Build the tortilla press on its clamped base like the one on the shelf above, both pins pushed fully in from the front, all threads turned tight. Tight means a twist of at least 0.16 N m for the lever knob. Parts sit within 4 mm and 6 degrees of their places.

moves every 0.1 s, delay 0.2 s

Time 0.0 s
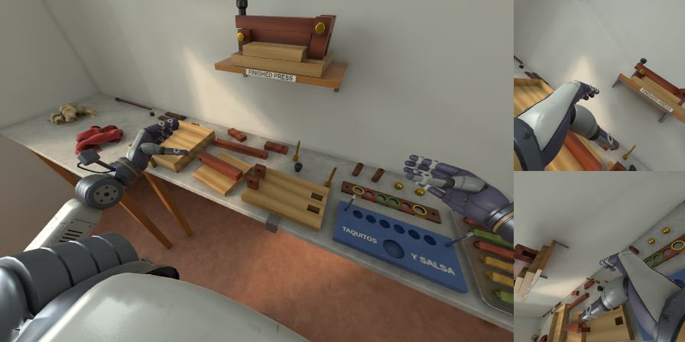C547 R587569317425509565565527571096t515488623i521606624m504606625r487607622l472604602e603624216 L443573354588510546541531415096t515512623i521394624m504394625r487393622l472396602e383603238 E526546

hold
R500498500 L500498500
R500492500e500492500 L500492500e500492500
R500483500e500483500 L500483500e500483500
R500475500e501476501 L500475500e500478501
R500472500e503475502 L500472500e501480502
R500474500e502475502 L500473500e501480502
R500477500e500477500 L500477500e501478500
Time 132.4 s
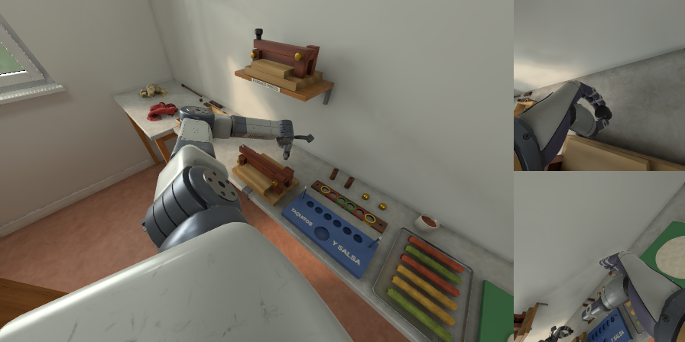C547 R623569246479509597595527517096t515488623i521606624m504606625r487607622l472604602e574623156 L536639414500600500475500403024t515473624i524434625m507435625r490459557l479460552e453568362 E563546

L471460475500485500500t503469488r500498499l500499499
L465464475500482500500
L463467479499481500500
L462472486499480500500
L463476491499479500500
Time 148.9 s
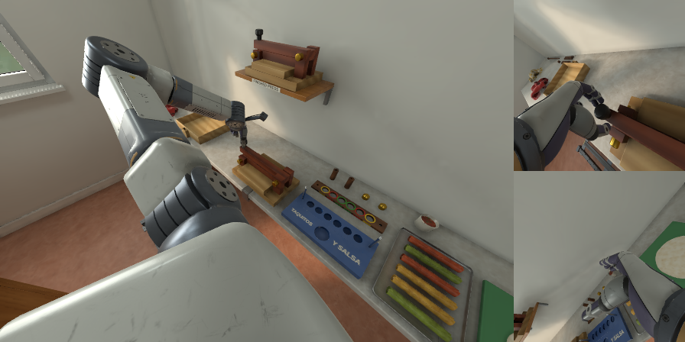C547 R623569246479509597595527517096t515488623i521606624m504606625r487607622l472604602e574623156 L484623414504600502519502402042t515482624i524425625m507424625r490460566l479461560e429531346 E563546

L500501499500478501500t500497500i500499500r500500501l500499500
L499500499500491500500t500493498i500504499m500505499r500499500
L499500500500502500500t502479494i499511498m499511497r500500497l500499498
L499500500500515500500t503469487i498517495m499517494r500500497
L500500500500528500500t504468487i498517495r500500497l501500497
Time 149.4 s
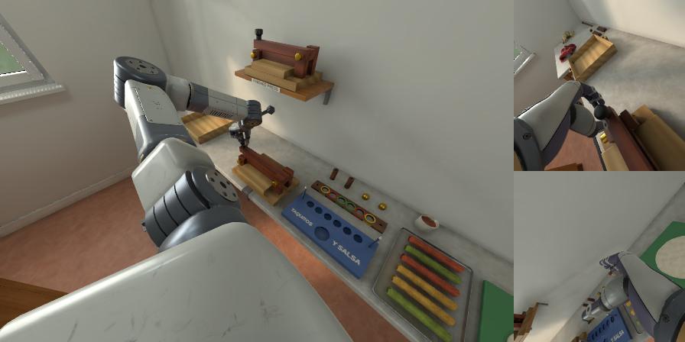C547 R623569246479509597595527517096t515488623i521606624m504606625r487607622l472604602e574623156 L484623414502600504557502418027t515472624i524431625m506430625r490460566l479460559e433540352 E563546

L499500500500541500500i498517495m500516494r500500497l501499498
L499500500499551500500t503470488m500515494r500500497l501499498
L499500500500546500500t502473490i497515496m500514495r500500497l500500498
L499500500500529500500t501476492i497514497m500512496r500500497l500500498
L500500500500515500500t501479493i498512497m500510496l500500498
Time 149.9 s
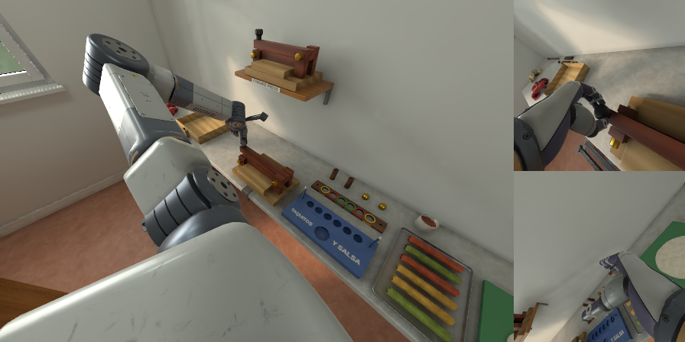C547 R623569246479509597595527517096t515488623i521606624m504606625r487607622l472604602e574623156 L484623414503600501500501400024t516471624i524432625m506432625r490460561l479459555e429530346 E563546

L500500500500510500500t500482494i499510497m500509497r500499497l500499498
L500500500500509499500t500484495i499509497m500508497l500499498
L500500500500510500500t500486496i499508498m500507498l500499498
L500500500500510500500r500499499
L500500499500509500500t500483495i499509498m500508497r500498499
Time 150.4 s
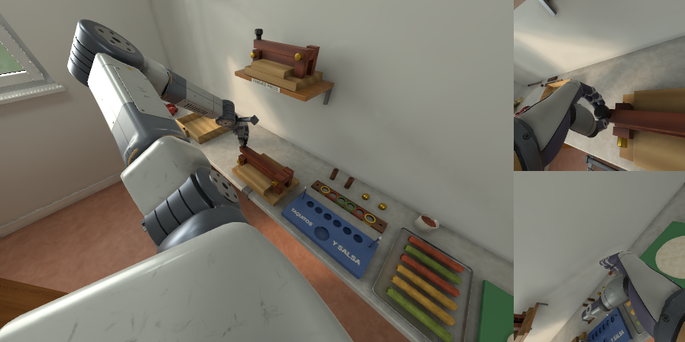C547 R623569246479509597595527517096t515488623i521606624m504606625r487607622l472604602e574623156 L484623414504600501474502403025t516472624i524432625m506432625r490459557l478458552e429525344 E563546

L500501499500509500500t500482495i498510498m500509497
L500501499500509500500t500481494i498511497e508492502
L500501500500510500500e510491503
L500501499499510500500e511491503
L499500500499509500500e510493503
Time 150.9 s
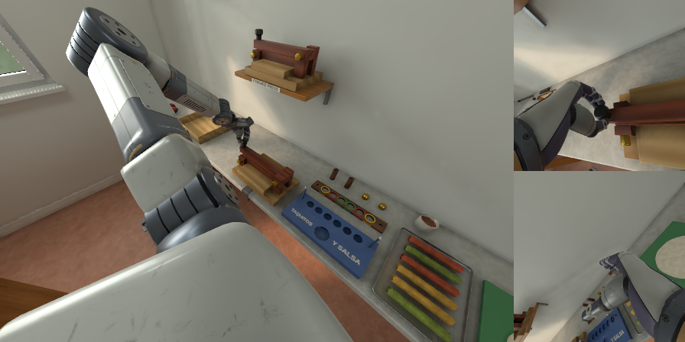C547 R623569246479509597595527517096t515488623i521606624m504606625r487607622l472604602e574623156 L484623414504600500457502410025t515472624i524432625m506432625r490457556l478458551e433521344 E563546

L498499502501509500500
L498500502501510500500
L500500500500511500500
L500500499500511500500
L501501499500510500500
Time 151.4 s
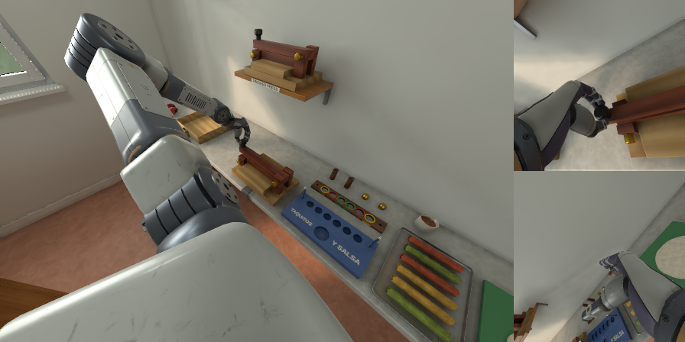C547 R623569246479509597595527517096t515488623i521606624m504606625r487607622l472604602e574623156 L483623414504600500443502418025t515472624i524432625m506432625r490457556l478458551e427527343 E563546

L501500500500510500500e489518497
L501500500500511500500
L500500500500511500500e494514499
L500500500500511500500
L500501500500510500500
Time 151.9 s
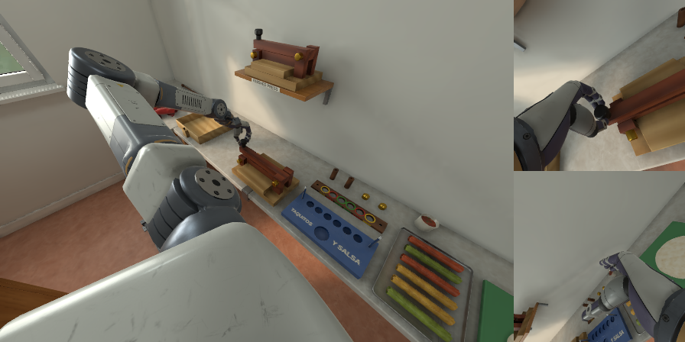C547 R623569246479509597595527517096t515488623i521606624m504606625r487607622l472604602e574623156 L484623414504600499429502430025t515472624i524432625m506432625r490457556l478458551e421536341 E563546

L500500500500510500500
L500501500500514501500
L499501501500526501500
L499501501500539500500
L500501501500550500500
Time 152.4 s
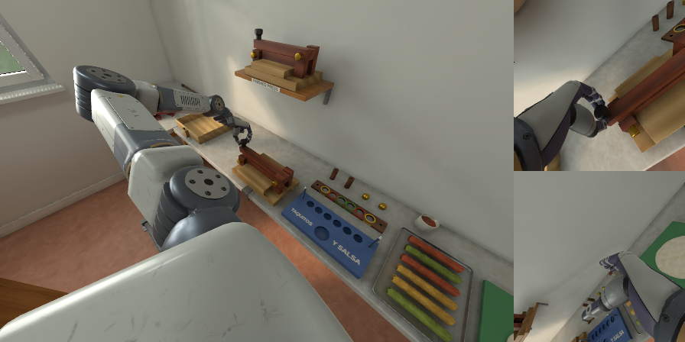C547 R623569246479509597595527517096t515488623i521606624m504606625r487607622l472604602e574623156 L484623414503600498414501450025t515472624i524432625m506432625r490457556l478458551e420544342 E563546

L500501501500556500500
L501501501500555500500
L501500501500547500500
L501500501500535500500
L500500500500522501500t501483495i499509498
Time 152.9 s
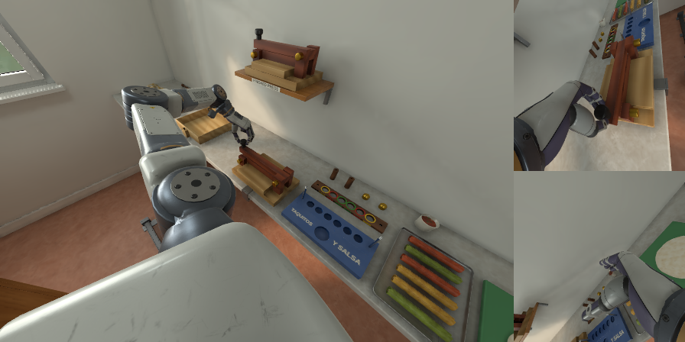C547 R623569246479509597595527517096t515488623i521606624m504606625r487607622l472604602e574623156 L484623414501600496406503533025t515472624i524432625m506432625r490457556l478458551e435555354 E563546

L499500499500508501500t500492498i499504499m500504499
L499500499500498501500t500501500i500499500m500499500
L498501499500485500500t500502500i500498500m500498500
L499501500500473500500t500504500i500496500m500496500
L499501499500459500500t500509500i500492500m500492500r500501502l500501502
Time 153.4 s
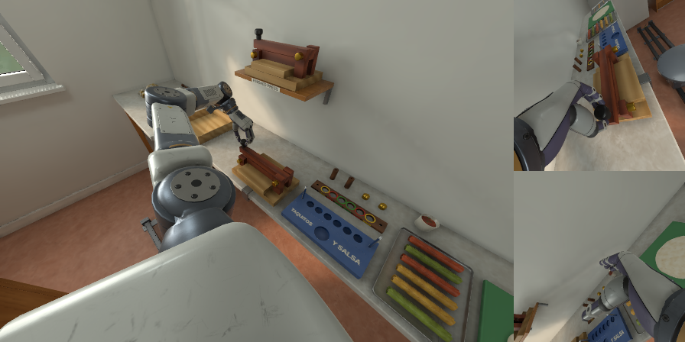C547 R623569246479509597595527517096t515488623i521606624m504606625r487607622l472604602e574623156 L484623414500600496410502544029t514474624i524430625m506430625r490457556l478458551e438556357 E563546

L499500499500448500500i500492500m500493500r500501504l501502503
L499499498500445500500i500497500m500497500r500503505l501502506
L500499498500448500500r500501506l500501503
L501499499501454500500
L501500500501464499500r500499503l500500502
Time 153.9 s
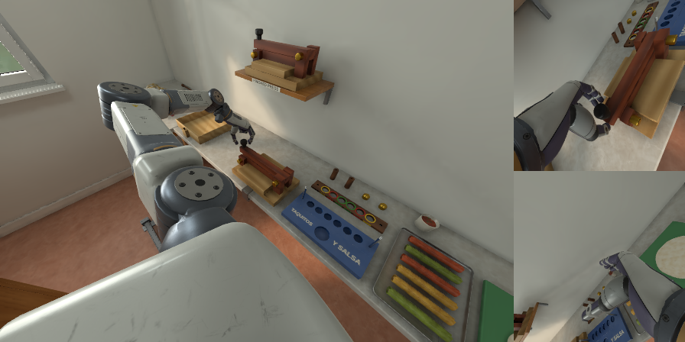C547 R623568246479509597595527517096t515488623i521606624m504606625r487607622l472604602e574623156 L484623414502600497404501473045t514482624i524423625m506423625r490460561l479460556e424550346 E563546

L501499500501475499500r500500502
L500500500500481499500r500500502
L500500500500483500500l500500502
L500500500500484500500e513476503
L501500500500483500500e517475505
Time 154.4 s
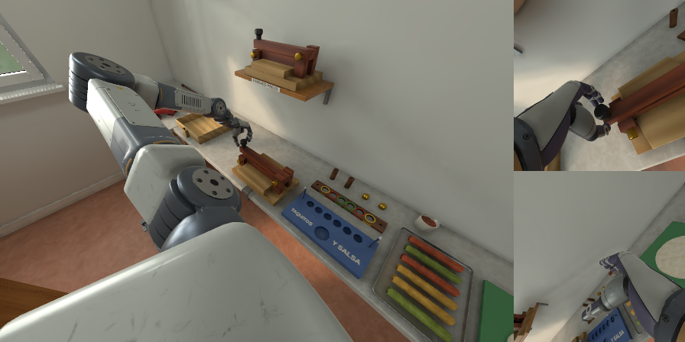C547 R623568246479509597595527517096t515488623i521606624m504606625r487607622l472604602e574623156 L483623414504600499432502427044t514483624i524423625m506423625r490459566l478460558e422533341 E563546

L500500500500483500500l501501501
L500500500500484500500e522475506
L501501499499486499500
L501500499500485499500
L499500500500485500500
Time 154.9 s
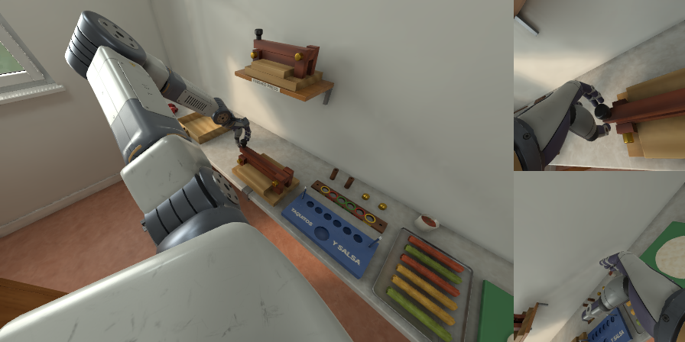C547 R623569246479509597595527517096t515488623i521606624m504606625r487607622l472604602e574623156 L484623414504600500453502412044t514483624i524423625m506423625r490459566l479461560e430522344 E563546

L500500501500485500500
L500500501500486500500
L501500500500486500500
L501500500500486500500
L500500500500479500500
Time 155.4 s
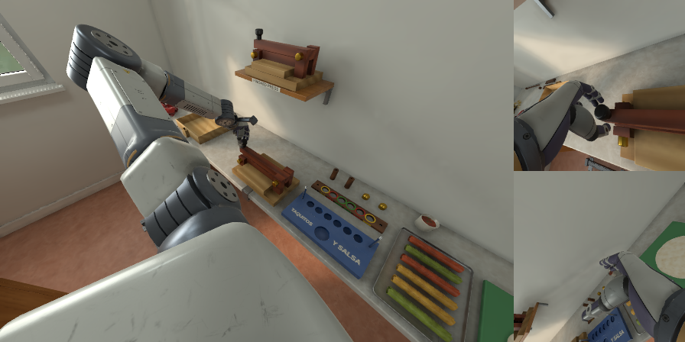C547 R623569246479509597595527517096t515488623i521606624m504606625r487607622l472604602e574623156 L484623414504600501477502403044t514483624i524423625m506423625r490459566l479461560e427528343 E563546

L500501500500463500500
L501500500500451500500t501491500i500509500m500510500
L502500500500451500500t501494500i500503500m500503500l500500499
L502500500500461501500t500499500i500502500m500502500
L501501500500475501500t500497500i500505500m500505500
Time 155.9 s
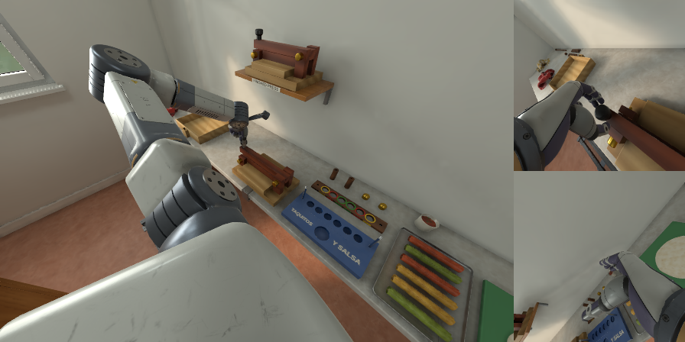C547 R623568246479509597595527517096t515488623i521606624m504606625r487607622l472604602e574623156 L484623414504600503530502405035t515478624i524428625m506429625r490459566l479461560e428534347 E563546

L500500500500488501500i500505500m500505500
L499500500500499500500i500505500m500505500
L499500499499511500500t500500501i500503500m500500499
L499500499499524500500t501488497i499506498m500507497r500500499l500499499
L499500499500536500500t502476492i498512496m499512495r500500497l500500498
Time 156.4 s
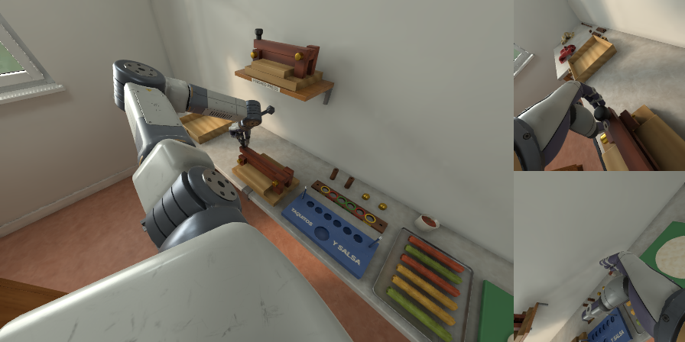C547 R623569246479509597595527517096t515488623i521606624m504606625r487607622l472604602e574623156 L484623414502600504553502415029t515476624i524433626m506432626r490459566l479461559e432540351 E563546

L499500500500549500500t501475492i498512496m499512496l501500497
L499500500500550500500t501474491i498514496m500513495r500500497l501499497
L499500500500538500500t501476492m500512496r500500497l501499497
L499500500500524499500t501477493i499513497
L500500500500516499500t500479494i499511497m500510497r499500497l500500498
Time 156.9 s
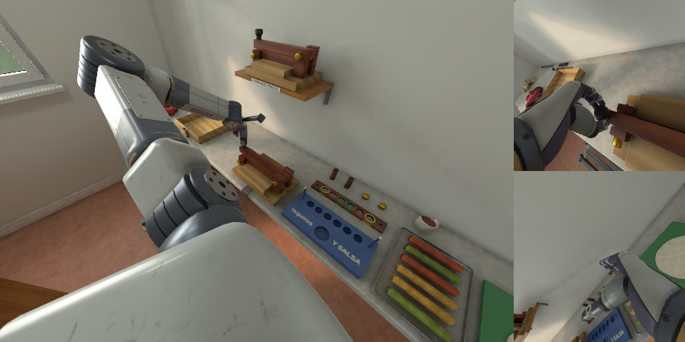C547 R623568246479509597595527517096t515488623i521606624m504606625r487607622l472604602e574623156 L484623414503600501486502401025t516473624i524434625m506434625r491459562l479460555e427529344 E563546

L500500500500514500500t500481494i498510497m500509497l500500498
L500500500500514500500t500484496i498508498m500508498r500499497l500500498
L500500500500514500500t500486496i499507498m500507498l500499498
L500501499500514500500t500487497r500499498e510489503
L499500500500515500500t499488497i499507498m500506498r499499498e507493502
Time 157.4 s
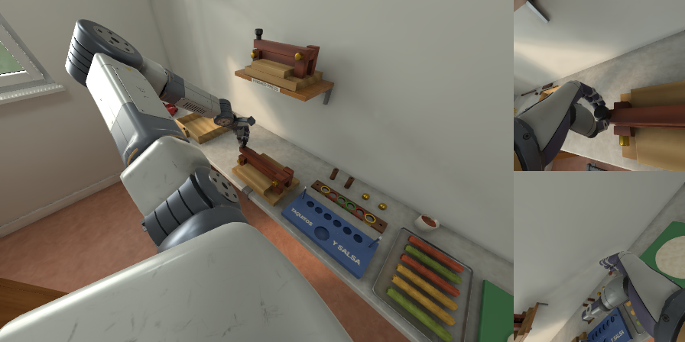C547 R623569246479509597595527517096t515488623i521606624m504606625r487607622l472604602e574623156 L484623414504600500461502408025t516474624i524434625m506434625r490459558l479460552e429524343 E563546

L499500501500515500500i499506498l500499499
L498500502500515500500r500499499
L500500500500516500500e475531493
L500500500500517500500t500486496i499507498r500499500e481528495
L500500499500517500500t500485496m500507498
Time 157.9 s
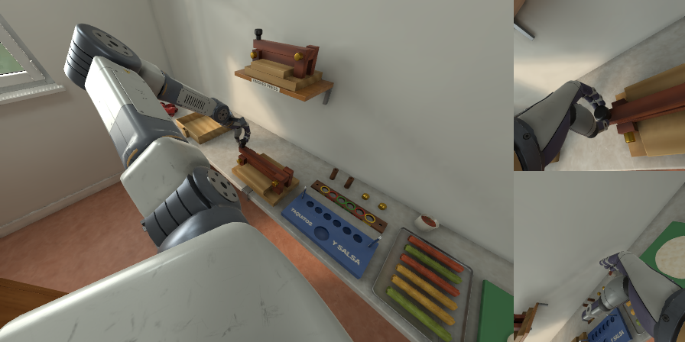C547 R623569246479509597595527517096t515488623i521606624m504606625r487607622l472604602e574623156 L483623414504600499439502421026t515474624i524434625m506434625r490458556l478458551e424530342 E563546

L501500500500517500500i499508498
L501500500500517500500t500484495
L500501500500524500500
L499501500500535500500
L500501501500545500500t500484496i498508498m500508497
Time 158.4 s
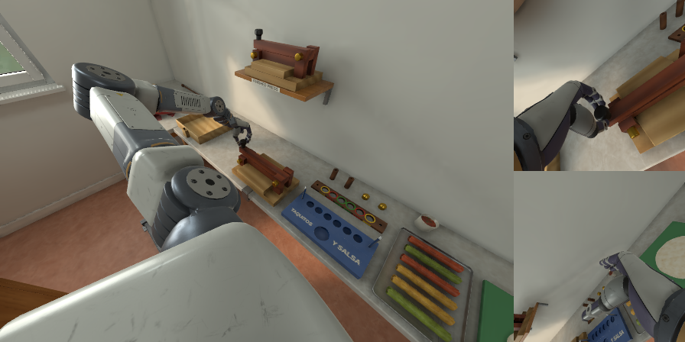C547 R623569246479509597595527517096t515488623i521606624m504606625r487607622l472604602e574623156 L484623414504600498418502443025t515474624i524434625m506433625r490457556l478458551e419543341 E563546

L500500502500553500500t500483496i498509498
L501500502500557500500
L501500501500552500500t501482495
L501500501500543500500t500484496i499508498
L500500500500529501500
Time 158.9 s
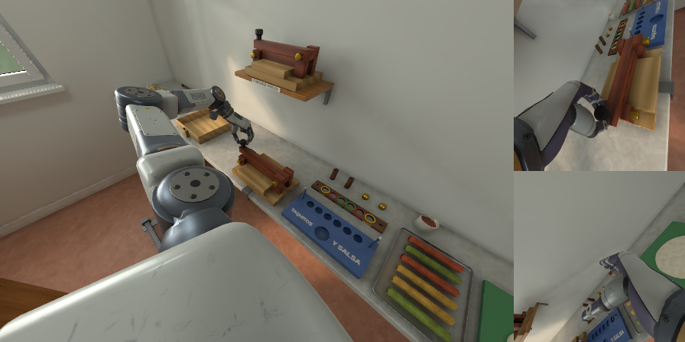C547 R623569246479510597595527517096t515488623i521606624m504606625r487607622l472604602e574623155 L484623414502600496403503524025t515474624i524434625m506434625r490457556l478458551e433555353 E563546

L499500499500518501500t500486496i499507498m500507498
L499500499500508501500t500487496m500506498
Lt500487497i499506498
hold
Lt500486496i499507498
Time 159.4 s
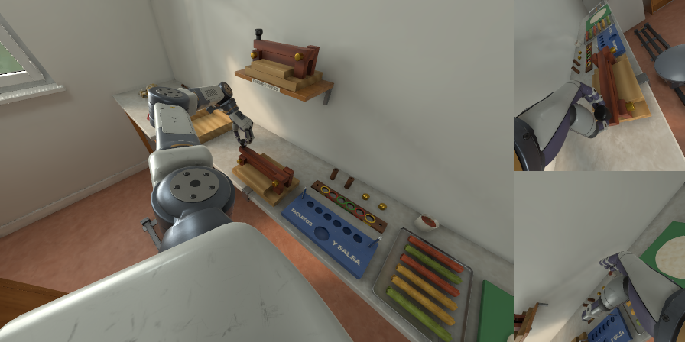C547 R623569246479509597595527517096t515488623i521606624m504606625r487607622l472604602e574623156 L484623414500600496414502552026t515474624i524434625m507433625r490457556l478458551e442557358 E563546

Lt501485496m500507498
L500500500500498500500t500492498i499504499m500504499
L499500500500494500500t500501500i499500500m500501500
L499500500500485500500t500502500i500498500m500498500
L499500500500474500500t500504500i500496500m500496500
L499501499500461500500t501508500i500491500m500490500r500501502l500501501
L499501499500450500500t500506500i500492500m500492500r500500504l501503503
